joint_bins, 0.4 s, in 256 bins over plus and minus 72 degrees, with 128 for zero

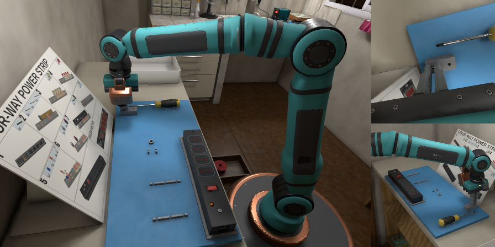R joints 17 11 93 0 77 -114, 730 -209 48, 0 0 -100, -99 -12 0, 8. Camera 601 490 514, -12 -78 -61, -99 9 9

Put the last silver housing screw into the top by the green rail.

128 128 126 128 130 128 0
